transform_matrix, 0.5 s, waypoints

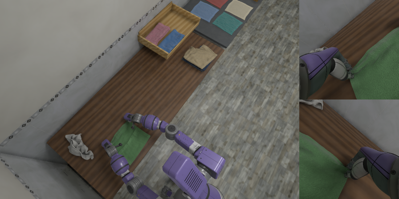R 737 -143 18, -1 0 -100, 99 12 -1, 1, tips 15 37 126, 21 52 126, 4 52 126, -13 47 122. L 725 123 18, -1 0 -100, -99 10 1, 0, tips 15 -36 126, 21 -51 126, 2 -49 126, -13 -48 121. Base. Camera 312 140 1583, 24 -33 -91, -79 -62 2
right matrix: -0.115 0.993 -0.014 0.737 0.993 0.115 0.002 -0.143 0.004 -0.014 -1.000 0.018; gripper: 0.001; thumb: 0.015 0.037 0.126; index: 0.021 0.052 0.126; middle: 0.004 0.052 0.126; ring: -0.013 0.047 0.122
left matrix: -0.101 -0.995 -0.011 0.725 -0.995 0.101 0.003 0.123 -0.002 0.011 -1.000 0.018; gripper: 0.000; thumb: 0.015 -0.036 0.126; index: 0.021 -0.051 0.126; middle: 0.002 -0.049 0.126; ring: -0.013 -0.048 0.121
base: 0.000 0.000 0.000

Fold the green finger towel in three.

right matrix: -0.115 0.993 0.006 0.735 0.993 0.115 0.001 -0.142 0.001 0.006 -1.000 0.036; gripper: 0.000; thumb: 0.019 0.073 0.108; index: 0.019 0.030 0.116; middle: 0.005 0.041 0.120
left matrix: -0.101 -0.995 0.007 0.721 -0.995 0.101 -0.003 0.123 0.002 -0.008 -1.000 0.038; thumb: 0.019 -0.073 0.108; index: 0.018 -0.030 0.116; middle: 0.005 -0.039 0.120; ring: -0.013 -0.047 0.121
